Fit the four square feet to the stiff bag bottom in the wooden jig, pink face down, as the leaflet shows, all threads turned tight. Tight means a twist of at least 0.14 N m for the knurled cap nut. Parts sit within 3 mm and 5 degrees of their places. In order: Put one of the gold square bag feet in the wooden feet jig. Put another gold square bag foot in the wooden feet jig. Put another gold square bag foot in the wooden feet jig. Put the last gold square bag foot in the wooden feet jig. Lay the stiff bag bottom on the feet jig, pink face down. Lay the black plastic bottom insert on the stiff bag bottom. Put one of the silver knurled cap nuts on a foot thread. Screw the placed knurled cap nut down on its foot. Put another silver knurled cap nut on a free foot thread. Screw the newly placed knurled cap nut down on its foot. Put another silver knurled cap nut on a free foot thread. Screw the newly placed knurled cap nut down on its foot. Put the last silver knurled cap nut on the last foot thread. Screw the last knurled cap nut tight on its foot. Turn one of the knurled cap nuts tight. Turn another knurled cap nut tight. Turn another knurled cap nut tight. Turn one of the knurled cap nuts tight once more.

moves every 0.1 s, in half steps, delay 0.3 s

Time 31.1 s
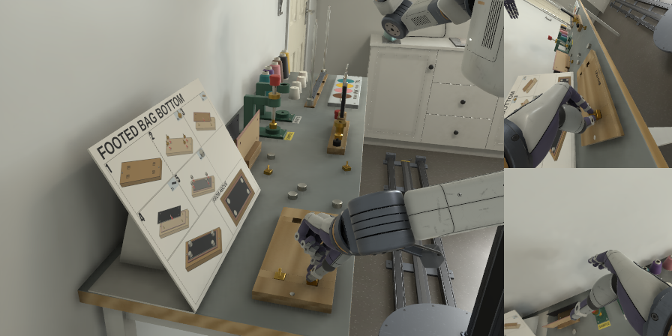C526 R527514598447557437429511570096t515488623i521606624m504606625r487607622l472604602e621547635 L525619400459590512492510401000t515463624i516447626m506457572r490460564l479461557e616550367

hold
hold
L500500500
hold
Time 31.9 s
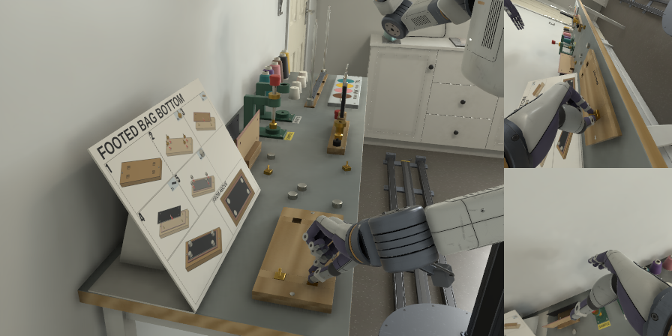C526 R527514598447557437429511570096t515488623i521606624m504606625r487607622l472604602e621547635 L527619400447583515491512401000t515463624i516447626m506457572r490460564l479461557e620548366

Lt499504500i499495500
Lt499508500i498486500m500500501r500500501l500500501
Lt500507500i498483500
Lt500502500i499489500m500500502l500500502
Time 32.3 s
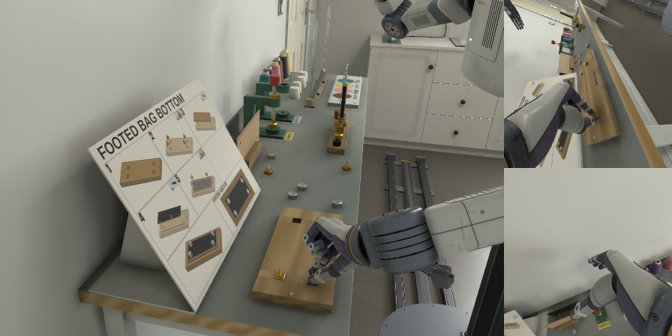C526 R527514598447557437429511570096t515488623i521606624m504606625r487607622l472604602e621547635 L527620400447583515491512401000t515464625i516446626m506457572r490460564l479461557e620548366

Li500500499r500500501
L500496500
L503490500
L503484500
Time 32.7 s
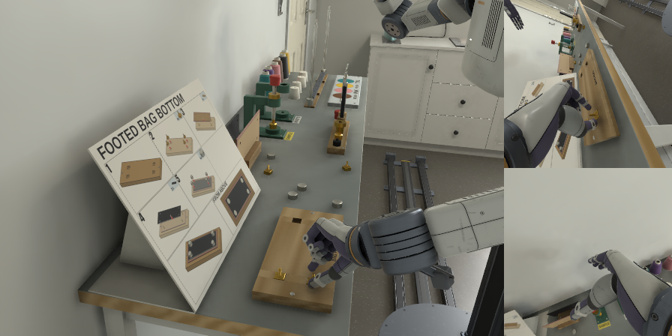C526 R528514598447557437429511570096t515488623i521606624m504606625r487607622l472604602e621547635 L527620400447583515491512401011t515471625i515434626m506457573r490460565l479461558e620549366

L503480500
L503482500
L501488498
L500494500
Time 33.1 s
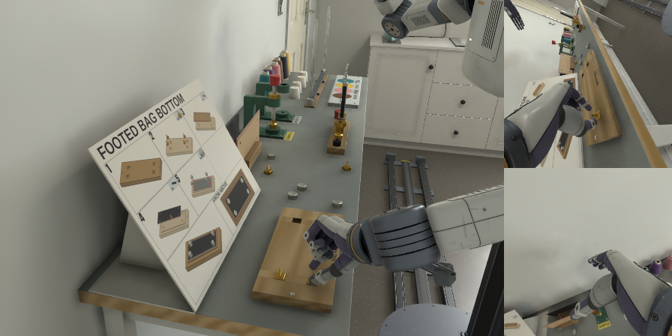C526 R527514598447557437429511570096t515488623i521606624m504606625r487607622l472604602e621547635 L527618400447583515491512401008t515470625i515437626m506457574r490460566l479461559e621547365

L500496500
hold
hold
hold
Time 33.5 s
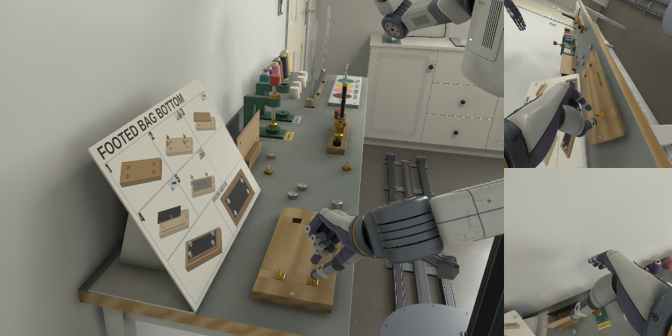C526 R528514598447557437429511570096t515488623i521606624m504606625r487607622l472604602e621547635 L527615400447583515491512401008t515470625i515437626m506457574r490460566l479461559e622545365

L499488504
L499474514500502500500
L494474543499506502500
L490484577499510502500
L486494601500512500500
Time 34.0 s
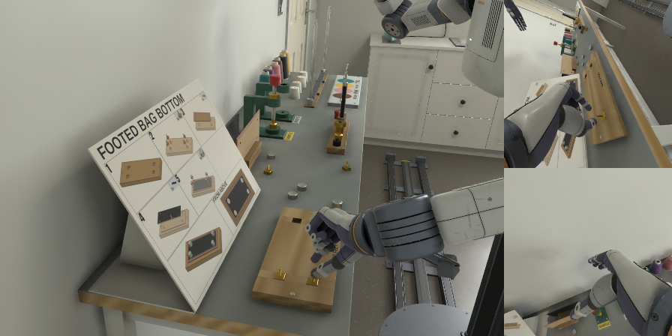C526 R528514598447557437429511570096t515488623i521606624m504606625r487607622l472604602e621547635 L527614400447583515491512401008t515470625i515437626m506457574r490460566l479461559e622545364

L484496610500514500500
L486500611499514502500e459534523
L485500608499514502500e456532526
L485500606500514500500e451536533
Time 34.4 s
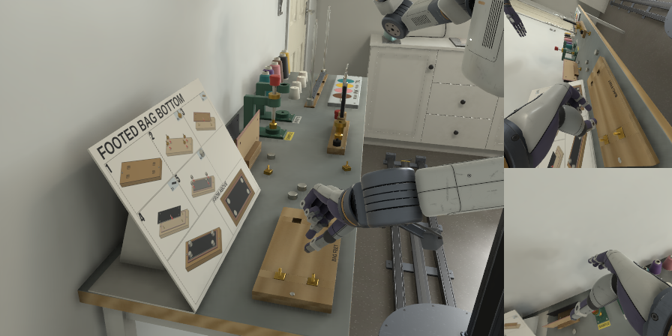C526 R528514598447557438429511570096t515488623i521606624m504606625r487607622l472604602e621547635 L525611414448583518485512402008t515470625i515437626m506457574r490460566l479461559e619547366

L485500606500514500500e450538537
L487500607500514503500e449536541
L487500607500514503500e447534544
L486500604500514500500e445532550
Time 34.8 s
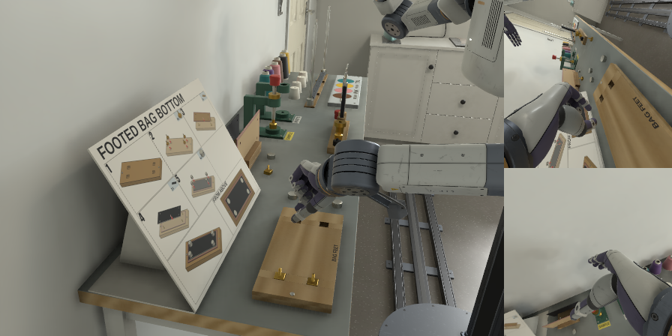C526 R528514598447557438429511570096t515488623i521606624m504606625r487607622l472604602e621547635 L522611434449583522476511404008t515470625i515437626m506457574r490460566l479461559e610554371

L485500606500514500500e441530555
L486498604500514500500
L485500606499514502500
L485500606499514502500
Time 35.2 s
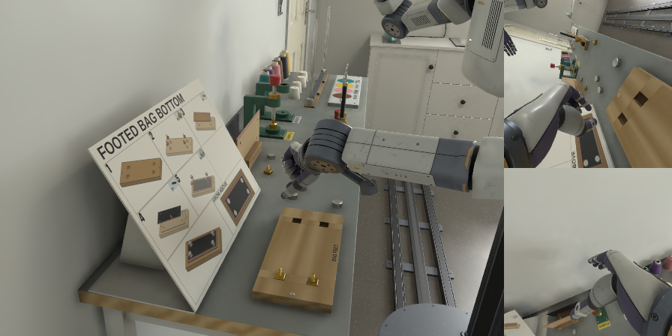C526 R528514598447557438429511570096t515488623i521606624m504606625r487607622l472604602e621547635 L519611459451583528465510407008t515470625i515437626m506457574r490460566l479461559e598562381

L487500607499514502500
L487502610500514500500
L484506610500514500500e447508586
L486520598499512502500
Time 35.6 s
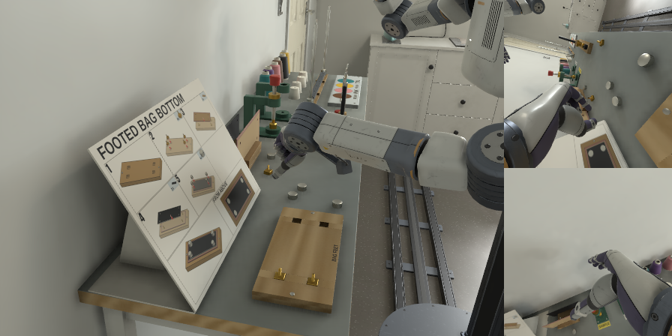C526 R528514598447557438429511570096t515488623i521606624m504606625r487607622l472604602e621547635 L516611481454583532455509411008t515470625i515437626m506457574r490460566l479461559e586567394

L488532580500510503500
L495536552
L498530524
L499518507500500500500
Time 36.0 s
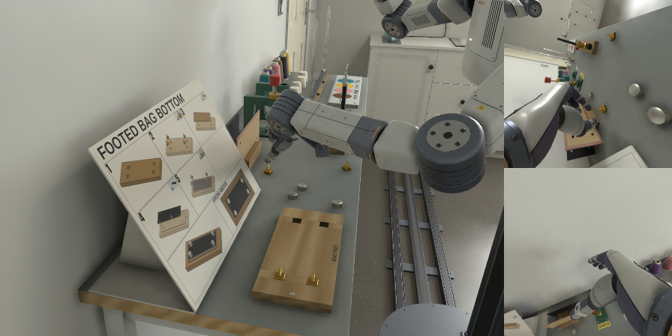C526 R527514598447557438429511570096t515488623i521606624m504606625r487607622l472604602e621547635 L512612504457583536447509416008t515470625i515437626m506457574r490460566l479461559e575569411

L502508501
L500502500
hold
hold
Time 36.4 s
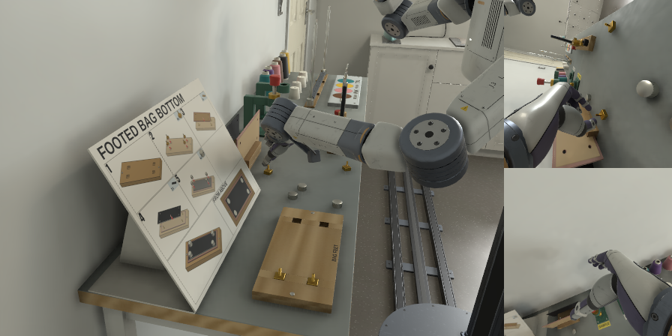C526 R528514598447557438429511570096t515488623i521606624m504606625r487607622l472604602e621547635 L512619511457583537445509417008t515470625i515437626m506457574r490460566l479461559e574572419

hold
hold
L500508500500494500500
L499516502500488500500
L499518502500490500500
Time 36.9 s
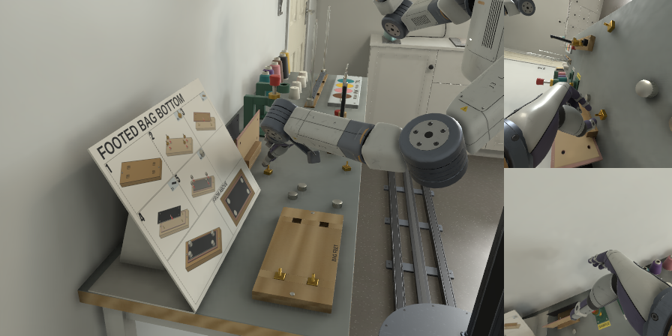C526 R528514598447557437429511570096t515488623i521606624m504606625r487607622l472604602e621547635 L512619511457583537445509417008t515470625i515437626m506457574r490460566l479461559e574572419

L500514500500494500500
L500512500
hold
hold
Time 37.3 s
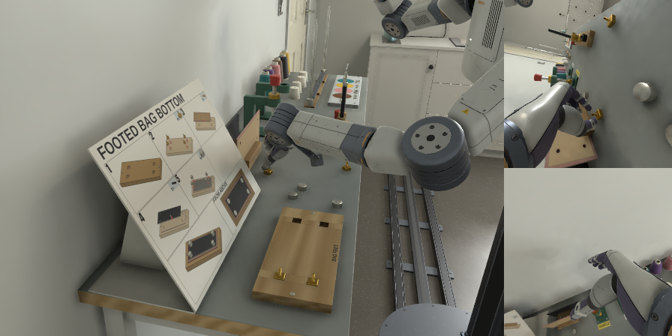C526 R528514598447557437429511570096t515488623i521606624m504606625r487607622l472604602e621547635 L511622511455583535450509414008t515470625i515437626m506457574r490460566l479461559e575573419

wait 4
Lt500495500i501506500
hold
Lt500495500i501507500
Lt500495500i500507500
Lt500495500i500506500
